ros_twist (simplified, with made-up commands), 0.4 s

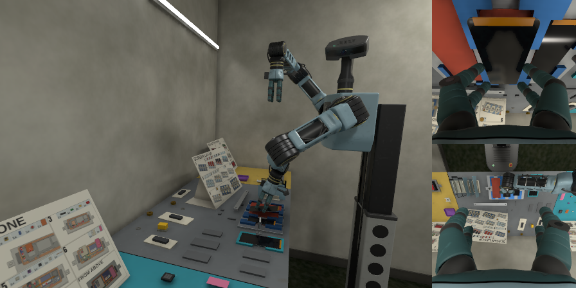R 347 28 573, 0 0 -100, 0 100 0, 112, tips 19 -66 131, 19 66 131, -19 66 131, -19 -66 131. L 381 52 56, 35 1 -94, 0 100 1, 61, tips 19 38 131, 19 -39 131, -19 -32 131, -19 33 131. Base. Camera 264 1170 521, 30 -94 -15, -95 -31 2

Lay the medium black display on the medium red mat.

right_twist: {linear: {x: 0.000, y: 0.001, z: 0.000}, angular: {x: 0.00, y: 0.00, z: 0.00}}
right_gripper: {position: 0.112}
right_thumb: {thumb_x: 0.000, thumb_y: 0.000, thumb_z: 0.000}
right_index: {index_x: 0.000, index_y: 0.000, index_z: 0.000}
right_middle: {middle_x: 0.000, middle_y: 0.000, middle_z: 0.000}
right_ring: {ring_x: 0.000, ring_y: 0.000, ring_z: 0.000}
left_twist: {linear: {x: 0.000, y: 0.000, z: -0.007}, angular: {x: 0.00, y: 0.00, z: 0.00}}
left_gripper: {position: 0.046}
left_thumb: {thumb_x: 0.000, thumb_y: 0.000, thumb_z: 0.000}
left_index: {index_x: 0.000, index_y: 0.001, index_z: 0.000}
left_middle: {middle_x: 0.000, middle_y: -0.001, middle_z: -0.002}
left_ring: {ring_x: 0.000, ring_y: 0.000, ring_z: 0.000}
cmd_vel: {linear: {x: 0.000, y: 0.000}, angular: {z: 0.000}}
